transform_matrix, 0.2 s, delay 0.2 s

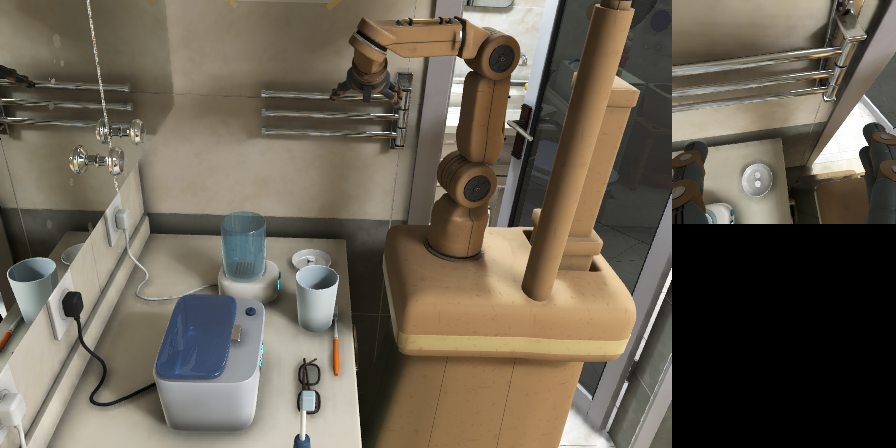R 246 -118 1258, -7 -75 -65, -100 9 -1, 106, tips 0 -63 122, 10 62 123, -10 62 123. Camera 352 974 1608, -5 -86 -50, -100 3 5
matrix: -0.067 -0.996 -0.066 0.246 -0.650 0.094 -0.754 -0.118 0.757 -0.008 -0.653 1.258; gripper: 0.106; thumb: 0.000 -0.063 0.122; index: 0.010 0.062 0.123; middle: -0.010 0.062 0.123

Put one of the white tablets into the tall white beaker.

matrix: 0.070 -0.996 -0.059 0.277 -0.709 -0.008 -0.705 -0.118 0.702 0.091 -0.707 1.240; gripper: 0.083; thumb: 0.000 -0.048 0.122; index: 0.010 0.047 0.123; middle: -0.010 0.047 0.123
